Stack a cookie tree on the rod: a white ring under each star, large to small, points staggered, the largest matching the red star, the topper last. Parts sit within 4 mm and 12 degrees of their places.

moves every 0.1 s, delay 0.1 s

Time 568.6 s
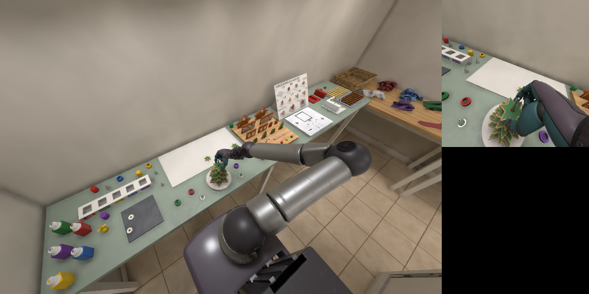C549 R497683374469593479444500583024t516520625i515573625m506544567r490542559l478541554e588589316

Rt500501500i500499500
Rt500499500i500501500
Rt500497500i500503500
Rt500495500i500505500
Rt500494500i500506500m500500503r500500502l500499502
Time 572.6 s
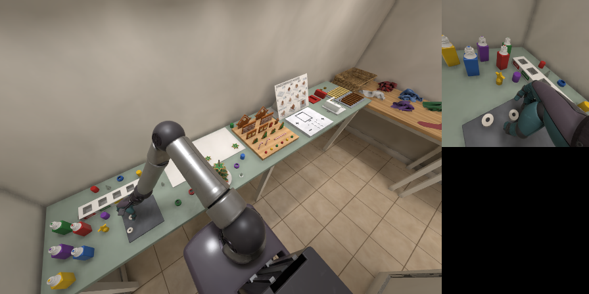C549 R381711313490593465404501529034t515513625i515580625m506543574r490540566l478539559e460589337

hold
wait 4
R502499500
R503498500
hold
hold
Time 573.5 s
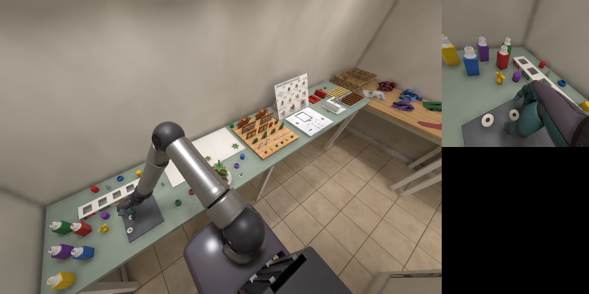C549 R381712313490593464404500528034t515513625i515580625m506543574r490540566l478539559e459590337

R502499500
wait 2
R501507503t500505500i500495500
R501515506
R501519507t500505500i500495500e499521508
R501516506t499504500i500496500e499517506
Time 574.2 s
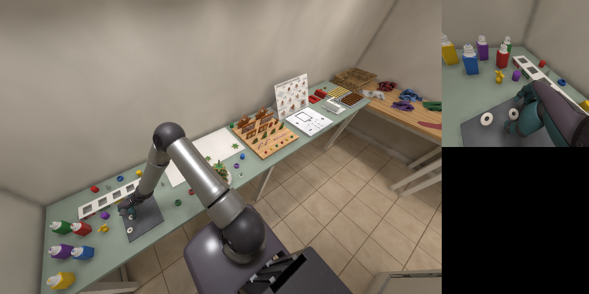C549 R381714314490593465404500528029t516516625i515577625m506543574r490540566l478539559e459592338

R501511503e498510502
R501506501t500507499i501492499m500500497r500501498l501501499e498507501
Rt500502500i500498500m500501500r500501500l501500500e500503501
R502501500i500501500m500500501r500500501l500500501
Rt500498500l500500501
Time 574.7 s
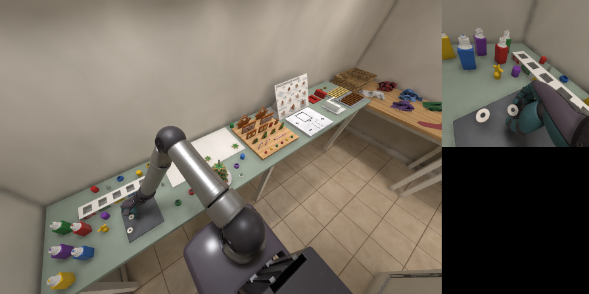C549 R381719315490593464404500528019t515523624i516570625m506544573r490541565l479539559e459597340

hold
R501499499500499500500
hold
hold
hold
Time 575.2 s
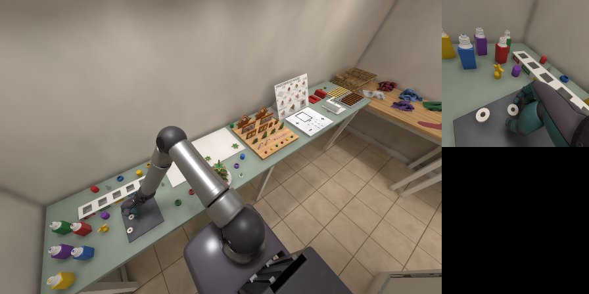C549 R381719315490593464404500528022t515521624i515573625m506543574r490540566l479539560e459597340

Rt500505500i500496500
hold
Rt500505500i500496500
Rt500504500i500496500
Rt500504500i500496500
Ri500496500
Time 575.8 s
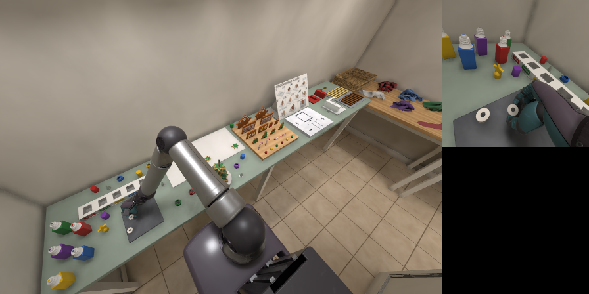C549 R381719315490593464404500528014t515527624i516568625m506543574r490540566l479539560e459597341

Rt500504500i500495500
Rt500503499i500497499m500500499r500500499
Rt500507498i500493498m500500497r500500497l500500498
Rt501511497i501490497l501500497
R501494500m500500497r500500497
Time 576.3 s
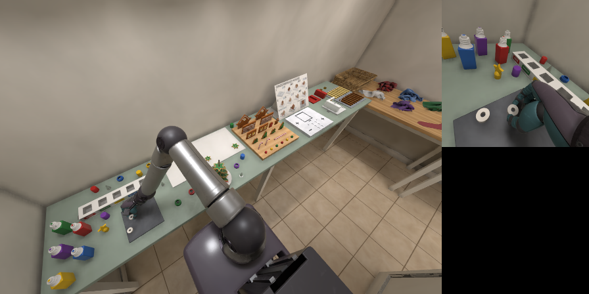C549 R381719315490593464404500528010t515529624i515565625m506543573r490540565l479539558e459597341

R501484500t501511497i502489497m500500497r500500497l501501497
R506476502500501500500m500500497r500500497
R513474505m500500497r500500497l500500498
R525475511500502500500m500500497r500500497l500500498
R537474518500503500500e529470508
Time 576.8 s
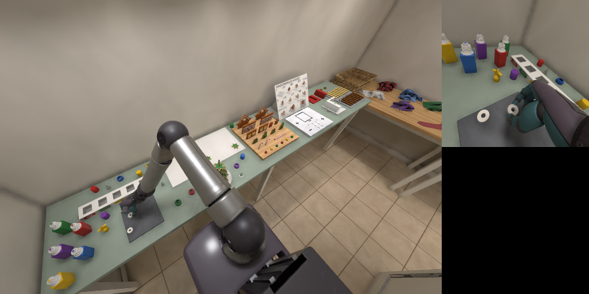C549 R382713316490593465404500528009t515530624i516565625m506544568r490540561l479540555e462592340

R548472523500505500500m500500497r500501497l500501498e537466510
R554471525500506500500e543466510
R556471526500507500500e549468511
R556472526500507500500m500501498r499501499l500501499e553470510
R556471526500507500500e556472507
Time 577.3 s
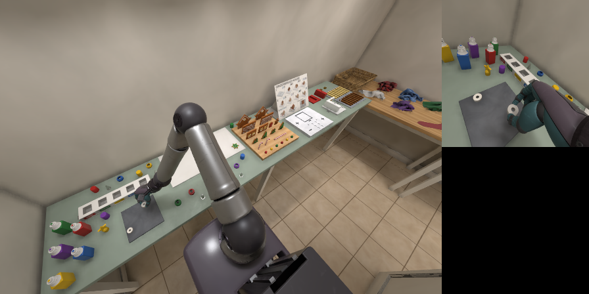C549 R403700327487593466407500536009t515530624i516565625m507544565r491541557l479541552e477577344

R557472526499507500500e560474505
R557472526499508500500r500502499e564476503
R557472526499509500500e568479500
R556472526500509500500e574483497
R556473527500509500500e581489494
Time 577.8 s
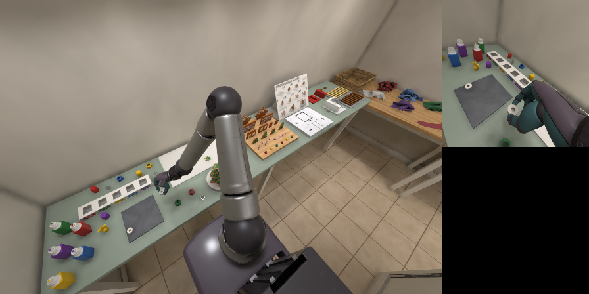C549 R427688338482593467412500548010t515530624i516565625m507545563r490543556l478542551e503565345

R556474526500509500500
R555474526500509500500
R555474525500509500500e611526486
R556473527500509500500e616540478
R557473529500509500500e607545468
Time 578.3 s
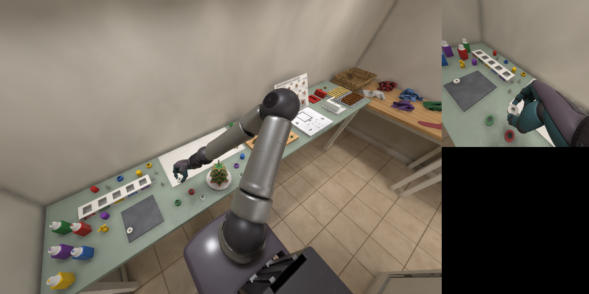C549 R450676350478593470419500559010t515530624i516565625m507545563r490543556l478542551e541565342

R558473528500508500500e592543458
R557475527500508500500e575538454
R558477527500507500500
R558480527500507500500
R559484527500506500500
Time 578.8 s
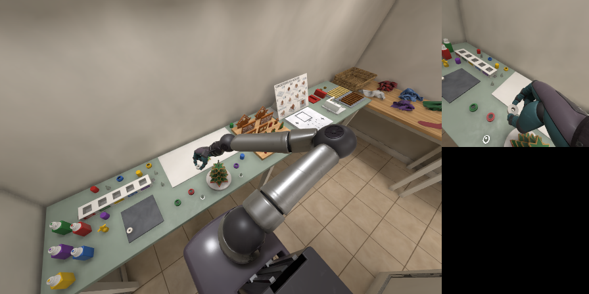C549 R471667361475593473426500567010t515530624i516565625m507545563r490543556l478542551e579582325

R556489526500506500500e531526463
R549495523e523525472
R537499518499503500500e515520482
R523502511e508513491
R511502505e504506496
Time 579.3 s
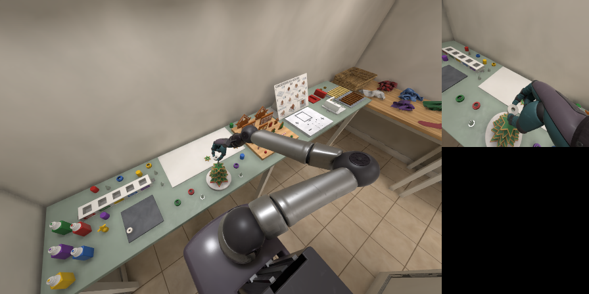C549 R495662373473593475432500573010t515530624i516565625m507545563r490543556l478542551e592593310

R504501502e501502499
Re501500499
hold
Rt502510498i501489497
hold
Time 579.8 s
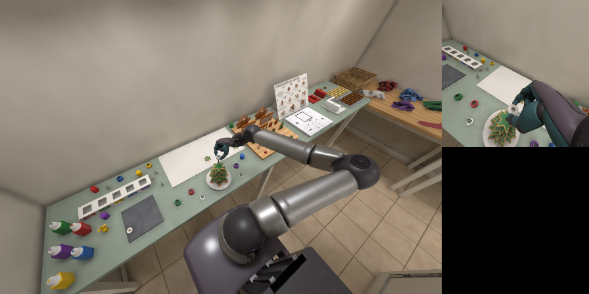C549 R497663374473593474432500573010t515530624i516565625m507545563r490543556l478542551e593595309

hold
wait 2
R499500499
R498500499
R497500499
hold
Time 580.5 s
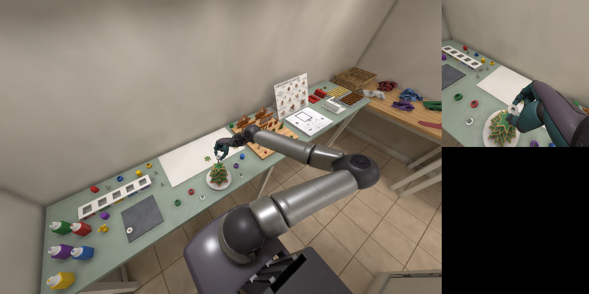C549 R497663374473593474432500573010t516530624i515565625m507545563r490543556l478542551e593595309

hold
hold
R500505498
R500511497
R500515498
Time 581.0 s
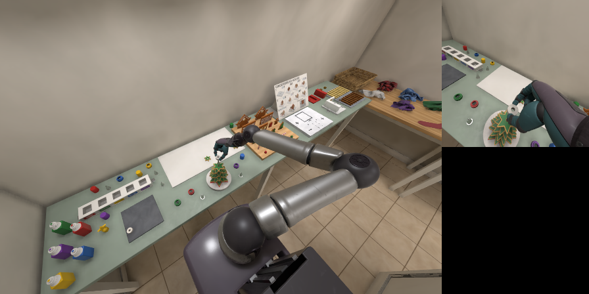C549 R496664374473593474432500573010t516530624i515565625m507545563r490543556l478542551e593595310

R500515498
R500515499
R500516499
R500522499e501511505
R500526499e501514506
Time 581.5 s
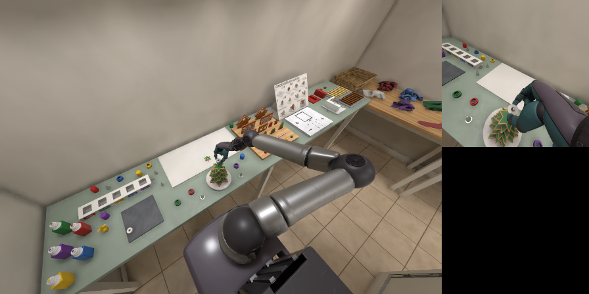C549 R496670374473593474432500573010t516530624i515565625m507545563r490543556l478542551e593597311

R500526499e500513507
R499522499e500511506
R499514499e500507504
hold
R500502499t500510497
